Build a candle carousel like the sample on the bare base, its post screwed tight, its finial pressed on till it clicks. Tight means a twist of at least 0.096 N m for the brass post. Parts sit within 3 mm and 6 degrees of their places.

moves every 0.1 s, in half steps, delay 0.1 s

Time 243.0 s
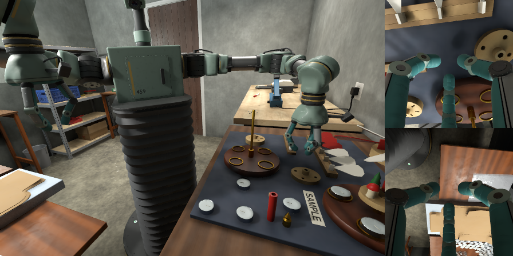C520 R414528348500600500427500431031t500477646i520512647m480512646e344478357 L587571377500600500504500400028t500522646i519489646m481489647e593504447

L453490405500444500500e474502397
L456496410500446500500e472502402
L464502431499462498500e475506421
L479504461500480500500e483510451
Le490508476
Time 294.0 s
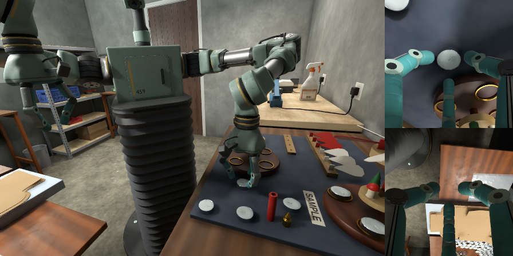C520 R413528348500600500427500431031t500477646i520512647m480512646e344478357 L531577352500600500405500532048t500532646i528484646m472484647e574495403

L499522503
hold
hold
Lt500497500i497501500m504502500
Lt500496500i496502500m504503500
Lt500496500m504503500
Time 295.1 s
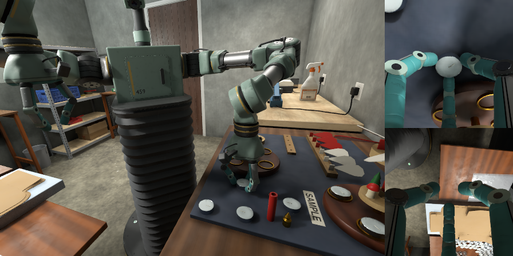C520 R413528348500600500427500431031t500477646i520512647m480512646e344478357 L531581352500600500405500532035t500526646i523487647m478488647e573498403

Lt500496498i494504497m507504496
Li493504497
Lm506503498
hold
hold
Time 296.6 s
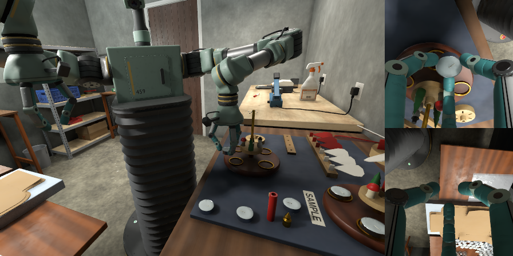C520 R413528348500600500427500431031t500477646i520512647m480512646e344478357 L525568382501600499409501541034t500525646i522488646m479488646e581490416

R501498502 L548514590503600501500
L560516569502596499500
L562516545500572500500
L556514528500546500500
L538508515m505504498
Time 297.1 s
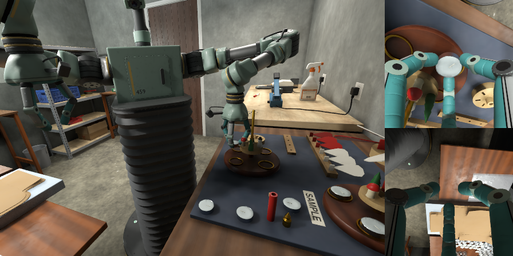C520 R413528348500600500427500431031t500477646i520512647m480512646e344478357 L535571398500600499449500586034t500525646i522488646m479488646e589488434

L519502506502510499500
hold
hold
hold
hold
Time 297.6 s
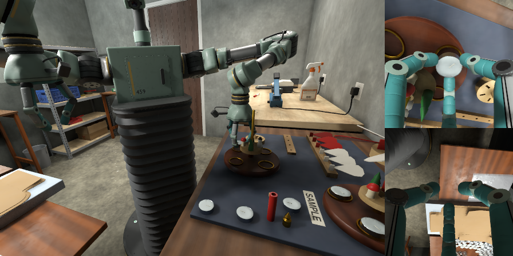C520 R413528348500600500427500431031t500477646i520512647m480512646e344478357 L539572399500600500456500590033t500525646i522488646m479489646e591489440

L501506502497498504500
L500512500497498508500
L500518500497500508500
L500516500498500505500
hold
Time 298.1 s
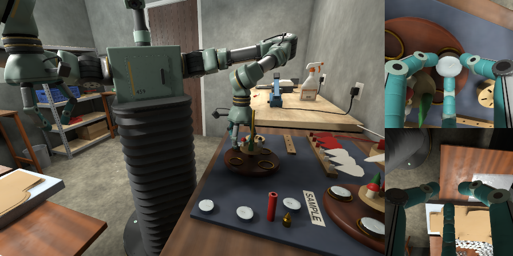C520 R413528348500600500427500431031t500477646i520512647m480512646e344478357 L539574398497600499455499589033t500525646i522488646m479489646e591490441

L499504503
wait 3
Lt500498499i497502499m503502499
Lt500501500i500501500m501500500
L498496501t500501500i501499500m499499500
Lt500502500i502498500m497498500
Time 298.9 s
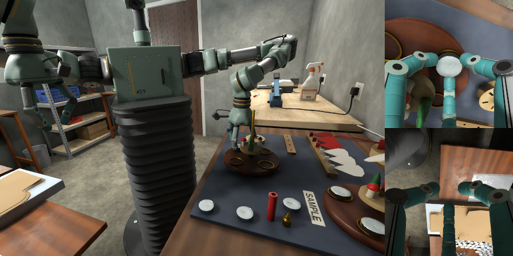C520 R413528348500600500427500431031t500477646i520512647m480512646e344478357 L539575398496600499455499589034t500526646i522488646m479489647e592491442

Lt500504500i503498500m496498500
Lt500504500i504498500
Lm496497500
hold
Lt500501500i501499500e499510498
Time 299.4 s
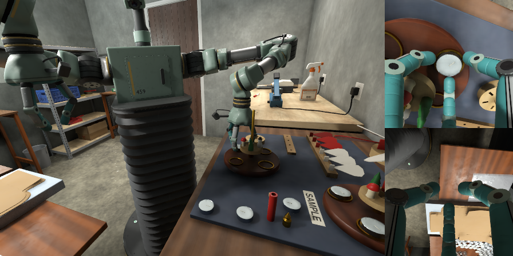C520 R413528348500600500427500431031t500477646i520512647m480512646e344478357 L539575398496600499455499589044t500531646i526485646m474486647e592491441

L499496503
L499488503
L501474502
L501450502
L502424504
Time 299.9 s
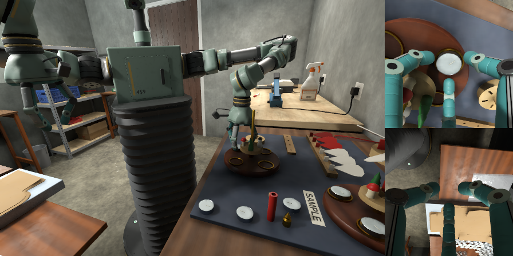C520 R413528348500600500427500431031t500477646i520512647m480512646e344478357 L539574398496600499455499589047t500532646i527484646m472484647e592492442

L503394501
L504370498
L505354487500496500500
L509350473502490499500
L514366446502480499500
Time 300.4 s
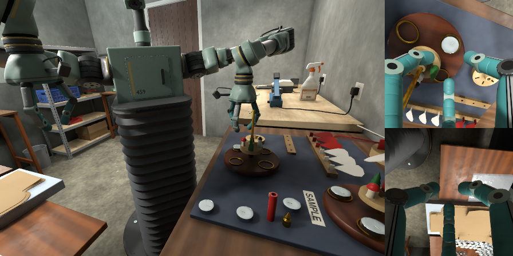C520 R413528348500600500427500431031t500477646i520512647m480512646e344478357 L540553398496600498455500589047t500532646i527484646m472484647e591482448

L520396414502470499500
L523444387502462499500
L526496371503458496500
L526542367503456496500
L524572372501456497500
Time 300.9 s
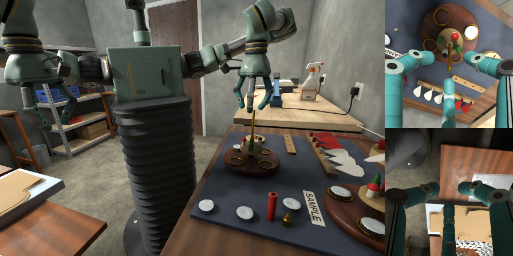C520 R413528348500600500427500431031t500477646i520512647m480512646e344478357 L544534380497600499437498578047t500532646i527484646m472484647e586472438

L523590379499456498500
L523598384498456496500
L523602387498458496500
L523604387498460496500
L522602391498468496500
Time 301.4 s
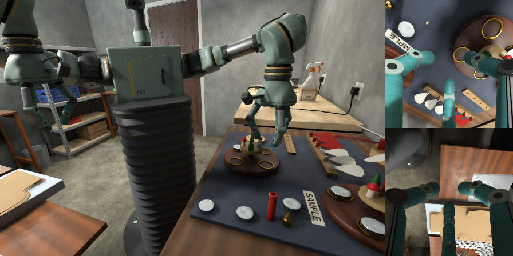C520 R413528348500600500427500431031t500477646i520512647m480512646e344478357 L549551354499600500416499555047t500532646i527484646m472484647e580480417

L522598396498476496500
L518584413499486498500
L514564433
L508542458497498499500
hold
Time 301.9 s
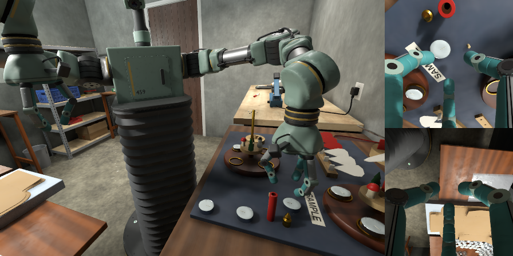C520 R413528348500600500427500431031t500477646i520512647m480512646e344478357 L553570333500600501408499540047t500532646i527484646m472484647e570493400

hold
hold
hold
L501498502
L501500502
L502514504
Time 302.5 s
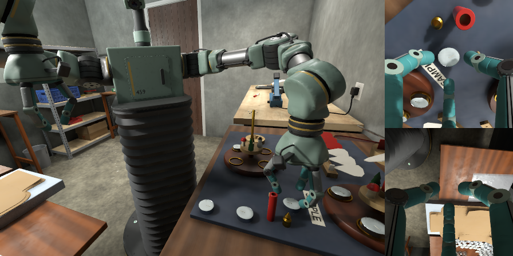C520 R413528348500600500427500431031t500477646i520512647m480512646e344478357 L553573331500600500408500540047t500532646i527484646m472484647e568495398

L502530504
L502540504
L502540504
L501526502
hold
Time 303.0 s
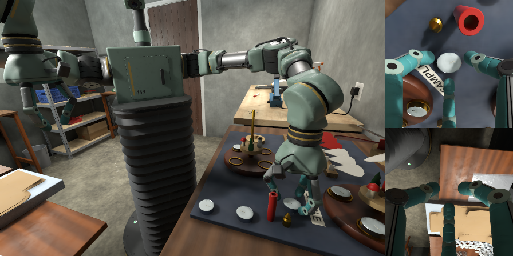C520 R413528348500600500427500431031t500477646i520512647m480512646e344478357 L554579331500600500408500540047t500532646i527484646m472484647e568499397

hold
Lt500497500i497502500m504502500
Lt500496500i496502500
Li496502500m504502500
Lt500496500i496502500m504502500
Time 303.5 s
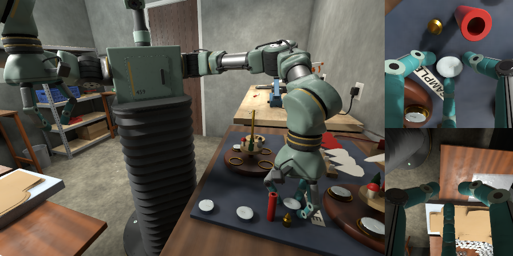C520 R413528348500600500427500431031t500477646i520512647m480512646e344478357 L554581331500600500408500540041t500529646i525486646m475486647e568500397

Lt500496500i496502500m504502500
Lt500496500i496502500m504502500
Lt500501500i500501500m501501500
Lt500498499i496503498m505503498
Lt500495498i493504497m508505497
Lm507504497
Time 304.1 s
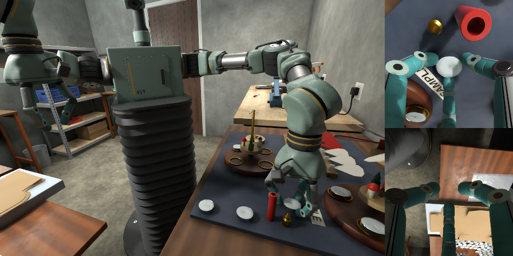C520 R413528348500600500427500431031t500477646i520512647m480512646e344478357 L554581331500600500408500540035t500527646i522488647m478487647e568500397

Lt500494498
hold
hold
L502480508
L503458514
L509424531500498500500
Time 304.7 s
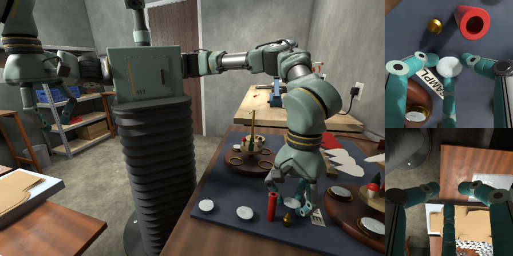C520 R413528348500600500427500431031t500477646i520512647m480512646e344478357 L554580331500600500408500540033t500526646i521488646m479488647e568500397

L514400551500492500500
L521384574500468500500
L525388592500438500500
L528412602500410500500
L529440606501392502500
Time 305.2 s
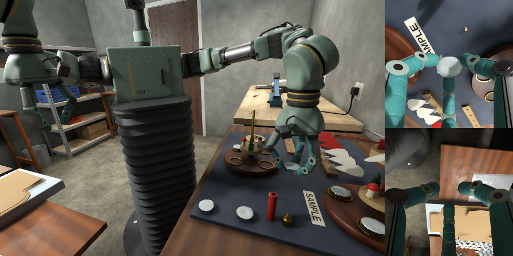C520 R413528348500600500427500431031t500477646i520512647m480512646e344478357 L557560343501600499402501520033t500526646i521488646m479488647e576487408

L528472607501384502500
L528496607501382502500e546504593
L527518605501380502500e540520587
L525534601500380500500
L521546599500380500500
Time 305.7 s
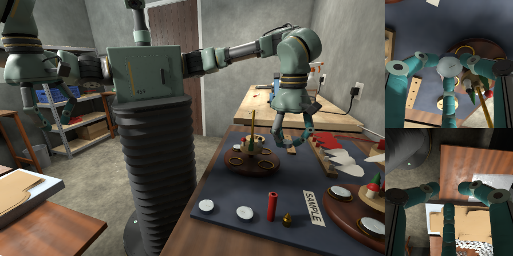C520 R413528348500600500427500431031t500477646i520512647m480512646e344478357 L563556365500600499419500442033t500526646i521488646m479488647e587485429

L514554598502382499500
L503558601503390501500
L487562602501404502500
L473550587500434500500
L465534561500462500500
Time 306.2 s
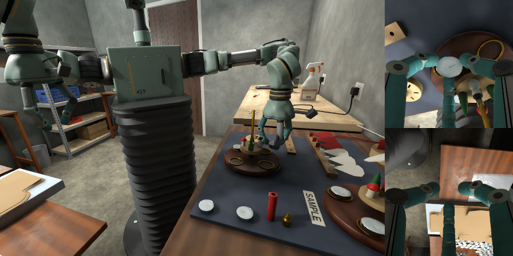C520 R413528348500600500427500431031t500477646i520512647m480512646e344478357 L565568385500600500483500401033t500526646i521488646m479488647e593495447

L471516532
hold
hold
hold
L499498503
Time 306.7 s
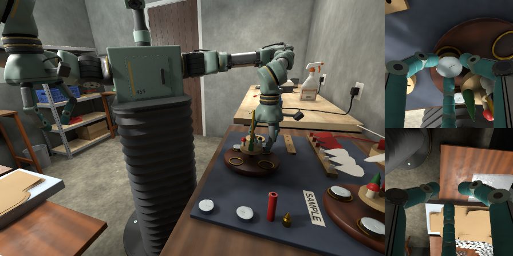C520 R413528348500600500427500431031t500477646i520512647m480512646e344478357 L561572391500600500494500400033t500526646i521488646m479488647e594498451

hold
L499502503
L500510504
L500518504502500499500
L499518503i494504498m506505497
L499514503
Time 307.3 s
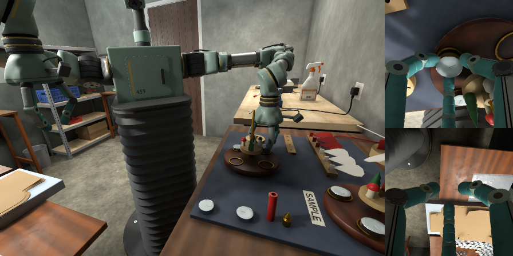C520 R413528348500600500427500431031t500477646i520512647m480512646e344478357 L561574391500600501494501400033t500526646i521488646m479488647e594499451

hold
hold
L498498501
hold
hold
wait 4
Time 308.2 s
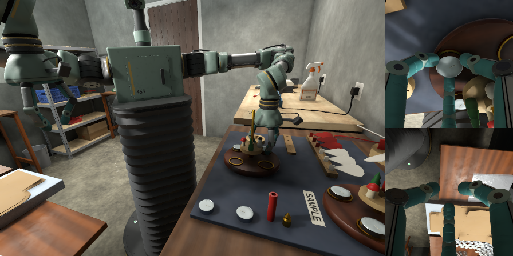C520 R413528348500600500427500431031t500477646i520512647m480512646e344478357 L561576391500600501494501400034t500526646i521488646m478488647e594500451

Lt500497499i497502499m503502499
L498496501t500501500i499500500m501500500
Lt500502500i501499500m499499500
Lt500503500i503499500m498499500
Lt500503500i504498500m497498500
Lt500504500i505497500m495497500
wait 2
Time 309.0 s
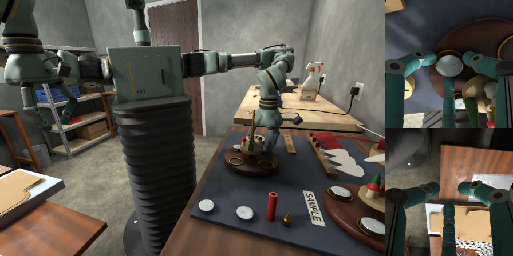C520 R413528348500600500427500431031t500477646i520512647m480512646e344478357 L561576391500600501494501400044t500531646i526485647m474486647e594499450

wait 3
L498496501
L498488501
L500474500
L511458490
L533446473
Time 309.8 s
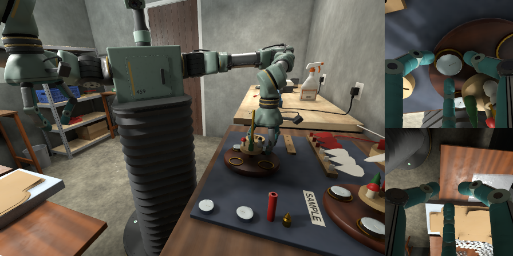C520 R413528348500600500427500431031t500477646i520512647m480512646e344478357 L561574391500600501494501400047t500532646i527484647m472485647e594499450

L541438442500498500500
L530434407e485460429
L497442384500496500500
L457456372500496500500
L423474375499494498500
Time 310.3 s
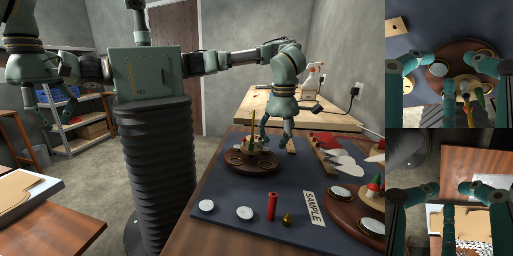C520 R414528348500600500427500431031t500477646i520512647m480512646e344478357 L566563378500600501495501400047t500532646i527484647m472485647e592493442

L400488382497494499500
L391500391497494499500
L388510394498494501500
L390520393498494501500
L392530393498494501500
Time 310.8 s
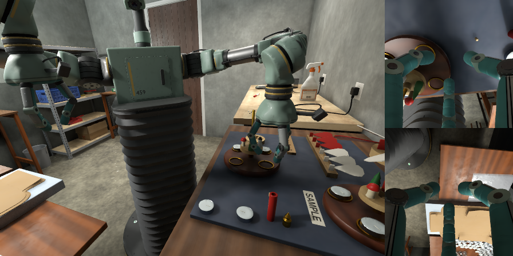C520 R413528348500600500427500431031t500477646i520512647m480512646e344478357 L548560353500600501499501400047t500532646i527484647m472485647e581491414

L399540394498494501500
L411548399
L429550414
L451544437
L473530462
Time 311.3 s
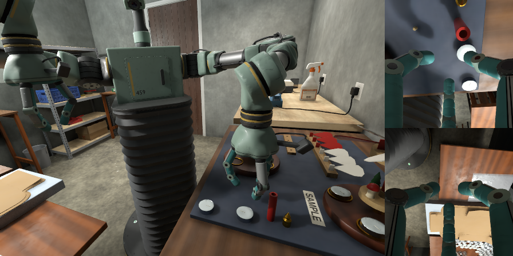C520 R413528348500600500427500431031t500477646i520512647m480512646e344478357 L528569331500600501503501400047t500532646i527484647m472485647e562497391

L488516484
L497504495
hold
hold
hold
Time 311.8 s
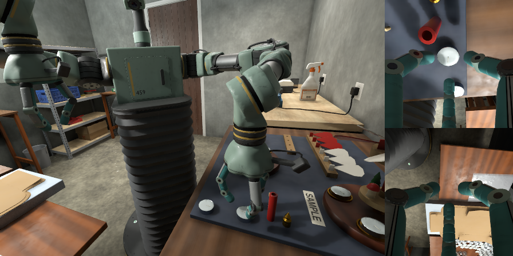C520 R413528348500600500427500431031t500477646i520512647m480512646e344478357 L524573326500600500503500400047t500532646i527484647m472485647e557500387

hold
hold
L503498505
hold
hold
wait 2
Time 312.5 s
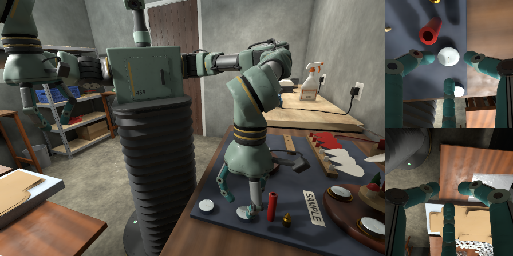C520 R413528348500600500427500431031t500477646i520512647m480512646e344478357 L524573326500600500503500400047t500532646i527484647m472485647e557501387

L502514504
L500530504
L500542504
L500540504
L502526504
L502512504
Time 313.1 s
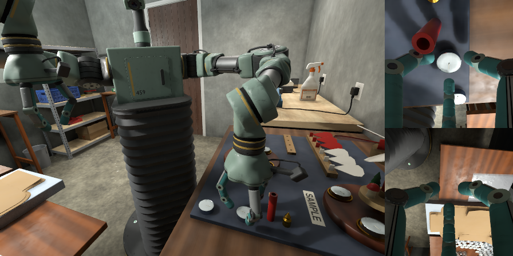C520 R413528348500600500427500431031t500477646i520512647m480512646e344478357 L524579326500600500503500400047t500532646i527484647m472485647e556504387

hold
Lt500497500i496502500m504502500
Lt500496500m505502500
Lt500496500i496502500m505502500
Lt500496500i496502500m505503500
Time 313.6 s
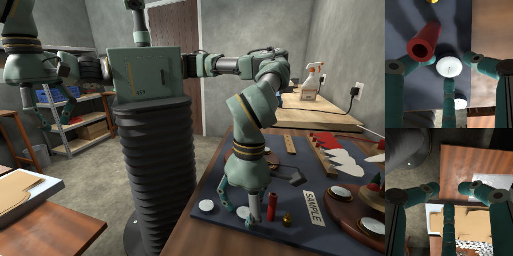C520 R413528348500600500427500431031t500477646i520512647m480512646e344478357 L524581326500600500503500400042t500530646i525486647m475486647e556505387

Lt500496500i496502500m505503500
Lt500496500i496503500m505503500
Lt500499500i499501499m502501499
Lt500497499i494503498m506504497
Lt500495498i493504497m508505496
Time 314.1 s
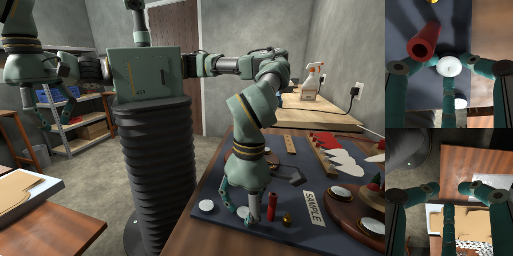C520 R413528348500600500427500431031t500477646i520512647m480512646e344478357 L524581326500600500503500400035t500526647i522487647m479488647e556505387

Lm507504497
hold
hold
L502478504
L504456509499498498500
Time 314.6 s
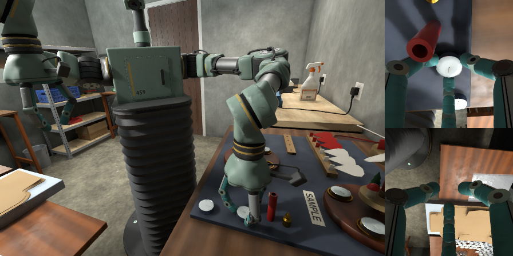C520 R413528348500600500427500431031t500477646i520512647m480512646e344478357 L524581326500600500503500400033t500526646i522488647m480488647e556505387

L518424527499490498500
L533408553500482500500
L558418587498470501500
L577444616500462500500
L590480634500456500500
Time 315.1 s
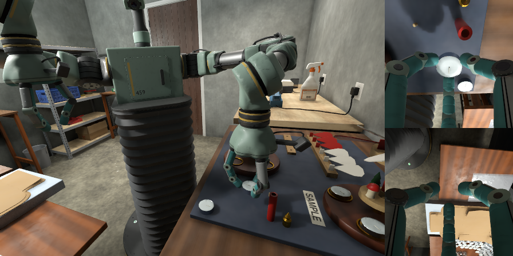C520 R413528348500600500427500431031t500477646i520512647m480512646e344478357 L530567335500600499514499401033t500526646i522488647m480488647e564497393

L593504640501456502500
L591522636501460502500
L582530627501466502500
L565530602502476499500
L545528574
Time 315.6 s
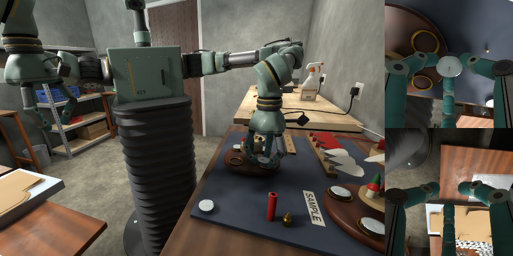C520 R413528348500600500427500431031t500477646i520512647m480512646e344478357 L549569362500600499541499409033t500526646i522488647m480488647e584497419

L524518540
L511508517
L503500505
hold
hold
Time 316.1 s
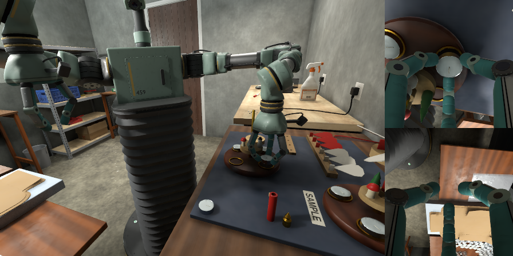C520 R413528348500600500427500431031t500477646i520512647m480512646e344478357 L553572369500600500545500411033t500526646i522488647m480488647e588500429

hold
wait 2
L497498499
Lm506505497
hold
hold
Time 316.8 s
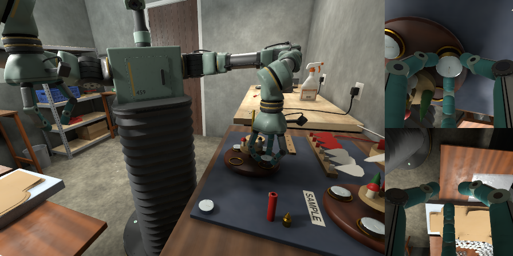C520 R413528348500600500427500431031t500477646i520512647m480512646e344478357 L553572369501600500545500411033t500526646i522488647m480488646e588500428

hold
L497506504499500498500
L498512505500500496500
L498518505t500495498m506504498
L499516503500500496500
L499510503
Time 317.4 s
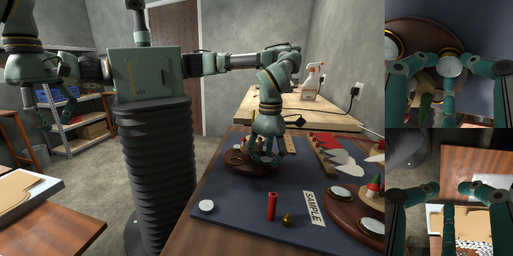C520 R413528348500600500427500431031t500477646i520512647m480512646e344478357 L553574369502600500545499411033t500526646i521488646m480489646e588500428

hold
L499500503
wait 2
Lt500497499i497502499m503502499
Lt500499500i499500500m500500501
Lt500502500i501499500m499499500
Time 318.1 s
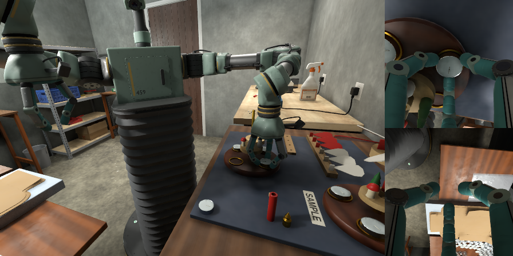C520 R413528348500600500427500431031t500477646i520512647m480512646e344478357 L553576369503600500545499411034t500526646i522488647m479489647e588501427

Lt500503500i502499500m497498500
Lt500504500i504498500m497498500
Lt500505500i505497500m494496500
L498496501t500503500
hold
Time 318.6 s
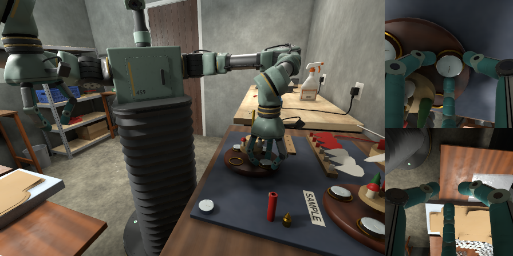C520 R413528348500600500427500431031t500477646i520512647m480512646e344478357 L553576369503600500545499411045t500532647i526485647m474485647e588501427

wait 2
L501496502
hold
L501486502
L500472500
L483462484500508500500
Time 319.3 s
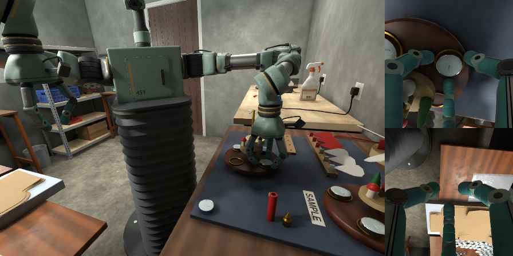C520 R413528348500600500427500431031t500477646i520512647m480512646e344478357 L553575369503600500545499411048t500532646i528484647m472484647e588501427

L455466458500522500500
L423478433501550502500
L401488419501580502500
L389494418503604501500
L384498423501618502500
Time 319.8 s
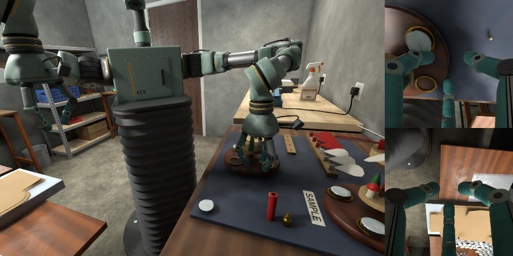C520 R413528348500600500427500431031t500477646i520512647m480512646e344478357 L541570358502600500516499401048t500532646i528484647m472484647e582498416

L384502427502622504500
L385504429502622504500
L384506427501614502500
L381506425499598503500
L391510431499570503500
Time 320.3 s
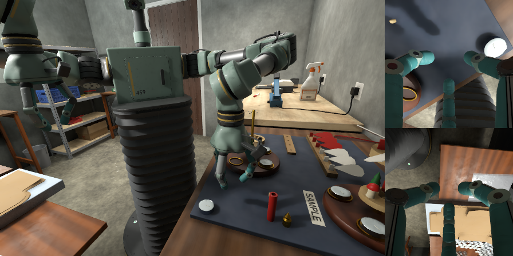C520 R413528348500600500427500431031t500477646i520512647m480512646e344478357 L517571342501600500437501423048t500532646i528484647m472484647e565495394

L413512445499540503500
L445512465
L474506484
hold
hold
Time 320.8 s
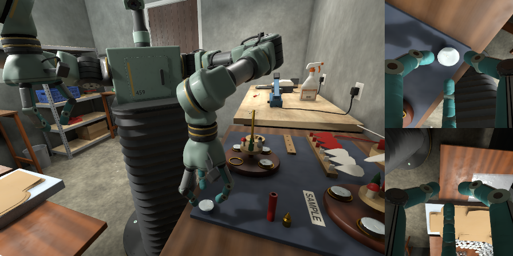C520 R413528348500600500427500431031t500477646i520512647m480512646e344478357 L502573333500600500420500440048t500532646i528484647m472484647e550497383

hold
hold
L500514504
L503530505
L503542505
